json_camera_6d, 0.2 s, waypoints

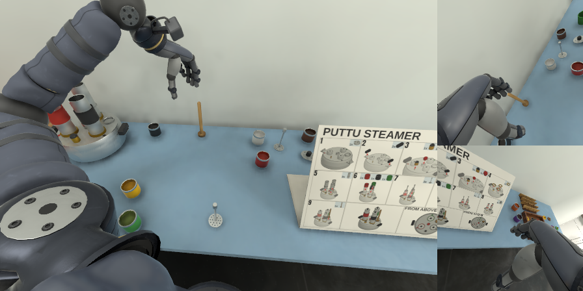R 558 183 204, 0 71 71, 57 -58 58, 96, tips 15 -12 123, 21 106 124, 4 106 125, -13 107 122, -28 104 102. L -96 -165 509, 0 71 71, -58 58 -58, 71, tips 15 -4 125, 21 -90 126, 4 -89 125, -12 -90 122, -28 -91 109. Base. Head 35 45. Camera 538, 0 -71 -71
{"right": {"position": [0.558, 0.183, 0.204], "rotation": [-0.819, -0.406, 0.406, 0.574, -0.580, 0.578], "gripper": 0.096, "thumb": [0.015, -0.012, 0.123], "index": [0.021, 0.106, 0.124], "middle": [0.004, 0.106, 0.125], "ring": [-0.013, 0.107, 0.122], "little": [-0.028, 0.104, 0.102]}, "left": {"position": [-0.096, -0.165, 0.509], "rotation": [0.818, 0.405, -0.409, -0.575, 0.578, -0.578], "gripper": 0.071, "thumb": [0.015, -0.004, 0.125], "index": [0.021, -0.090, 0.126], "middle": [0.004, -0.089, 0.125], "ring": [-0.012, -0.090, 0.122], "little": [-0.028, -0.091, 0.109]}, "base": [0.000, 0.000, 0.000], "head": [0.612, 0.787]}

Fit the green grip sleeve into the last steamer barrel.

{"right": {"position": [0.558, 0.184, 0.204], "rotation": [-0.819, -0.406, 0.405, 0.574, -0.580, 0.578], "gripper": 0.096, "thumb": [0.015, -0.012, 0.123], "index": [0.021, 0.106, 0.124], "middle": [0.004, 0.106, 0.125], "ring": [-0.013, 0.107, 0.122], "little": [-0.028, 0.104, 0.102]}, "left": {"position": [-0.096, -0.165, 0.508], "rotation": [0.818, 0.405, -0.409, -0.575, 0.579, -0.578], "gripper": 0.071, "thumb": [0.015, -0.003, 0.125], "index": [0.021, -0.090, 0.126], "middle": [0.004, -0.089, 0.125], "ring": [-0.012, -0.090, 0.122], "little": [-0.028, -0.091, 0.109]}, "base": [0.000, 0.000, -0.120], "head": [0.611, 0.787]}
